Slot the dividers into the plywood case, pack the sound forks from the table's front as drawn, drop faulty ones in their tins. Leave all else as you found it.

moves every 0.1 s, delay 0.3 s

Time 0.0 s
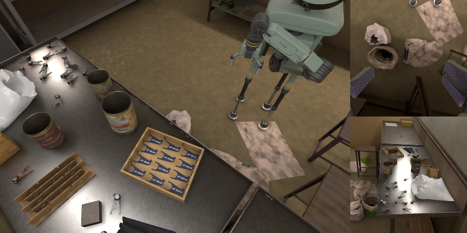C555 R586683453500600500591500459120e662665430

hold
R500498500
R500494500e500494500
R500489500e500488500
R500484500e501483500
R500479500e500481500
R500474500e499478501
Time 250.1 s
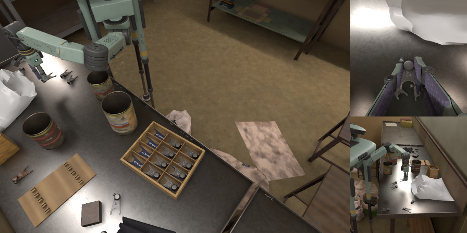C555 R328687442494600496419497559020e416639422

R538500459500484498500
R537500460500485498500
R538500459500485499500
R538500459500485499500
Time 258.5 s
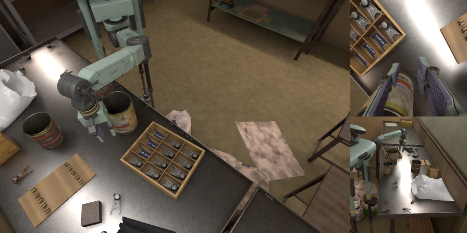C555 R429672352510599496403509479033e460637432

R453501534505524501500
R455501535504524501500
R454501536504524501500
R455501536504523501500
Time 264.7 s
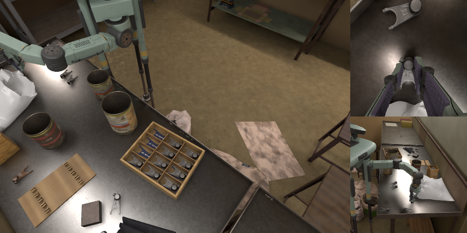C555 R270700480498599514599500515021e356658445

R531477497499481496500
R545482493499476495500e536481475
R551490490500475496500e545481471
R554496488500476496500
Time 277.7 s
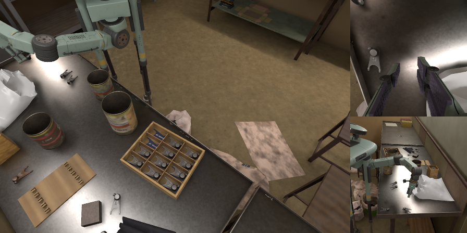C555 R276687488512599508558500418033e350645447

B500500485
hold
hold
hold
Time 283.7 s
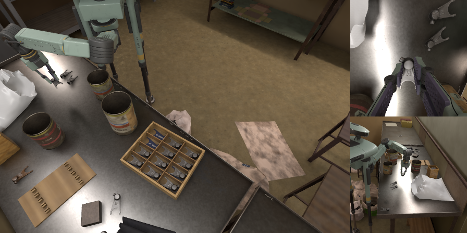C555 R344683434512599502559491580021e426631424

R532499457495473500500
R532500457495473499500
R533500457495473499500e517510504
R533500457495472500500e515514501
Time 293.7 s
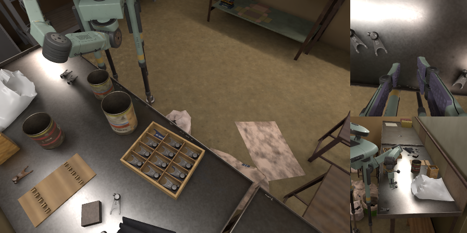C555 R321681498493599492419499559033e375631428

R465514544500511502500e458503535
R467513542500511501500e463505536
R471512537499510501500e468506534
R475510531500508501500
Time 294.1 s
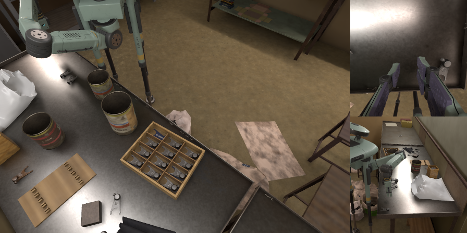C555 R307687517491599491430500572033e350634441

R482507521500505501500
R490504510500502501500
R495501504
hold
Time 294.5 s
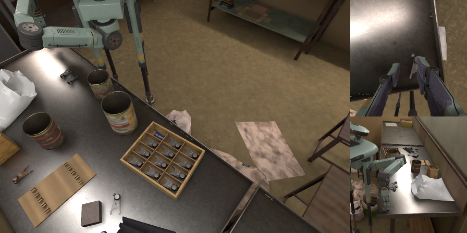C555 R295692534489599492441501581033e336637456

hold
hold
hold
R500500500500501500500
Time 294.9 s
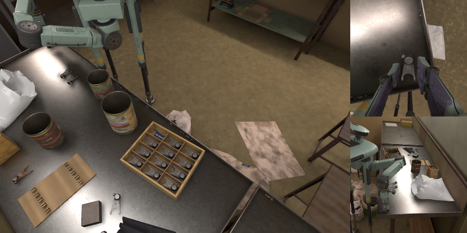C555 R292693537489599492443500582033e334637459

R500500499
hold
hold
hold
R500506500
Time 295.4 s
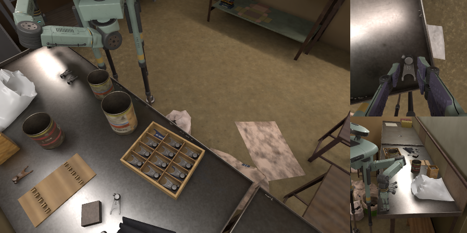C555 R292693537488599492443500582033e334637459

R500511500500500500495
R500515501
R501516501
R501515500
R500512500
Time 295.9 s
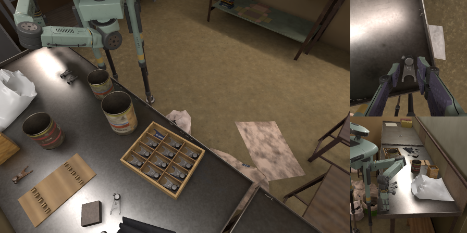C555 R292695537488599492443500582032e334638458

R500509500
R500506500500500500494
R500503500
R500501500
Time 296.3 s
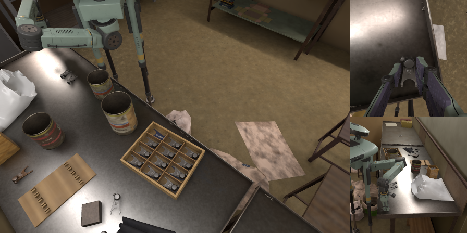C555 R292701537488599492443500582028e333641458

R500501500
R500501500500500500495
hold
R500501500500500500495
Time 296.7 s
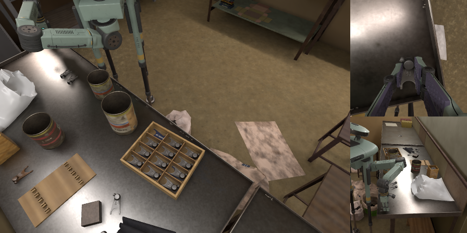C555 R292703537488599492443500582022e333641458

hold
hold
hold
R500494500
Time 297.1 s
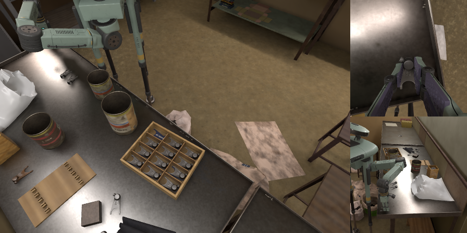C555 R292703537488599492443500582021e333641458

R500486500
R499477500
R500473499
R503470494500497500500
R508472487501494500500
R516477474501492499500e520492478
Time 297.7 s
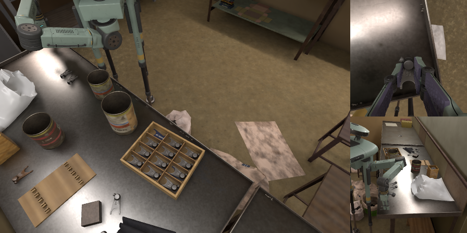C555 R292698537488599492443500582021e334639458

R523484463501490499500e527497468
R527491455501489499500
R529497453501490499500
R529500452500490499500
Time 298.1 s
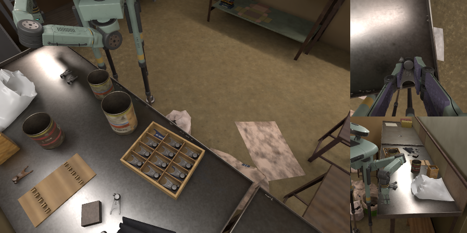C555 R296686531489599492437499578021e339634454

R529501453500490499500e543507465
R529501452501490498500e546510467
R529500452501490498500e548511470
R529500453500490499500e550512474
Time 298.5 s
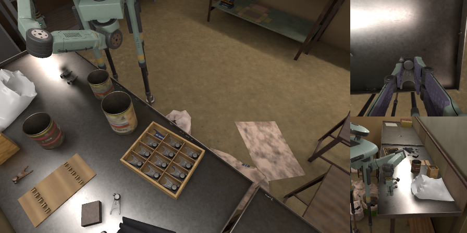C555 R308684511490599492426498567021e356634437

R529500452500490499500e553512478
R529500452500490499500e556511482
R529500452500490499500e563500489
R529500452500490499500e564500494
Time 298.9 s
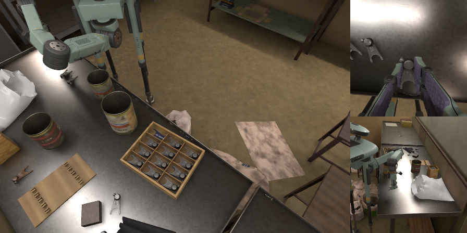C555 R320684490492599493417498555021e377639423

R530500451500490499500e561505498
R529500453500490499500e560499505
R529500452500490499500e558499509
R529499452500490499500e555497513
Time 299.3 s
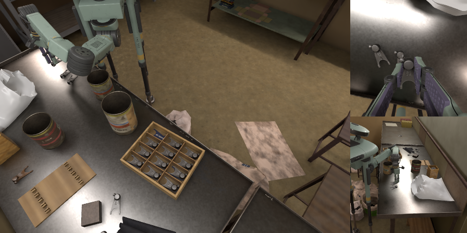C555 R333683469494600492409498542021e404641417

R529500452500490499500e550496516
R528500453500490499500
R528499453500490499500
R528499453499490499500e534493519
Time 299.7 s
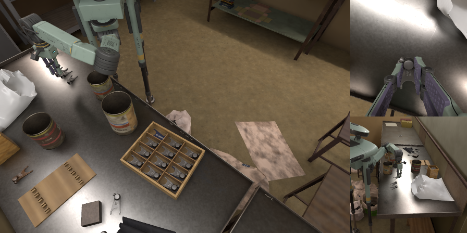C555 R345684449496600493404499528021e429642421

R529500453499490499500e530490520
R529499453499490500500
R529500452500490500500
R528500453500490499500
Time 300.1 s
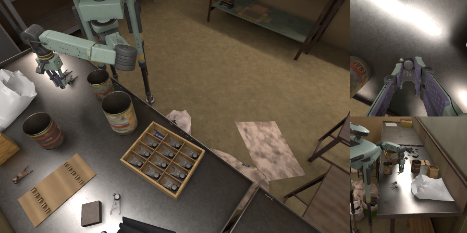C555 R357684428499600493401500514021e446642427

R527499454499490499500
R528499453498490499500
R529499452499490499500e505505502
R528500454499490499500
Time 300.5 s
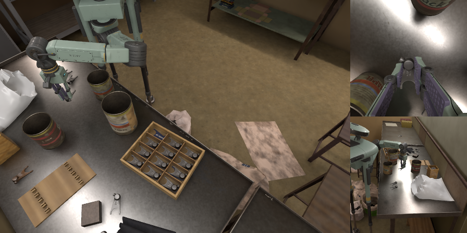C555 R370683407500600493400500498021e455643433

R527500453499490499500
R528499452499490499500
R528499454499490500500
R531499455498490500500
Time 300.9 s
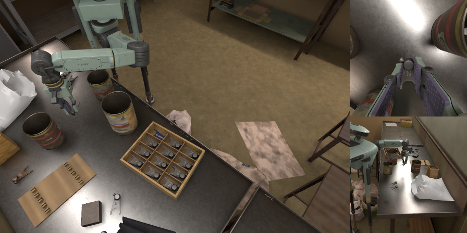C555 R382683387502600493401501483021e458644434

R534500458498490499500
R537500462499490499500
R542499464499489499500
R545499468498489499500
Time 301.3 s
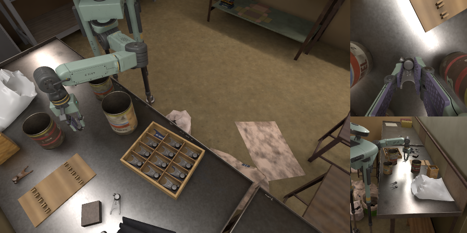C555 R396683366503600493405501468021e456644432

R546499472498490499500
R547499477498490499500
R550500480499490499500
R553500487499490499500
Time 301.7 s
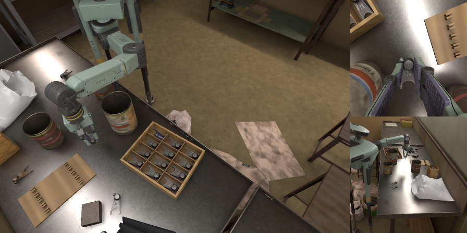C555 R414683351506600493412502453021e454645431

R552500495498489499500
R552501506498489499500
R550502517499489499500
R547502526499489499500e533504527
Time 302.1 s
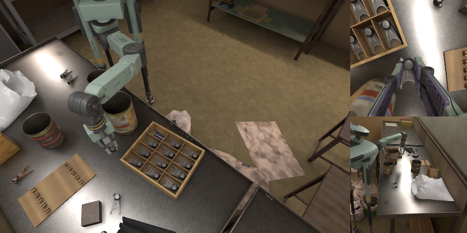C555 R436683342508599493420502441021e455645431

R543502532499490500500
R541504536499490500500
R539506535500490500500
R533508530500492500500
